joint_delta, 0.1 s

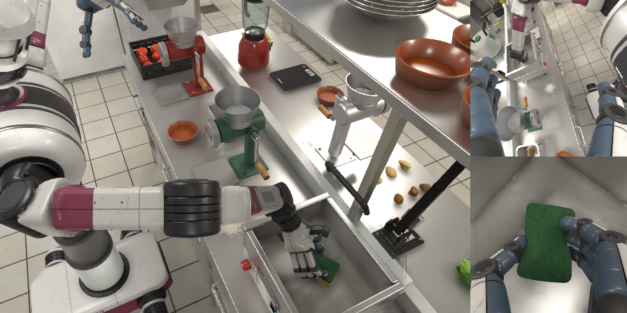R joints 112 36 27 84 70 55 17, 630 -481 139, 33 -56 -76, -76 -63 14, 47, tips 0 -34 146, 23 23 146, 0 30 147, -23 29 147. L joints 145 55 86 118 -26 -56 40, 306 46 615, 5 -82 -57, -87 25 -43, 126, tips 0 76 145, 23 -74 147, 0 -74 147, -23 -74 147. Torso joints 337. Camera 248 -773 1020, 29 62 -73, 91 -42 0

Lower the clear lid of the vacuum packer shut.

R511525486515482489499485t500504500i500499500m500496500r500496500 L500499500500500500500500
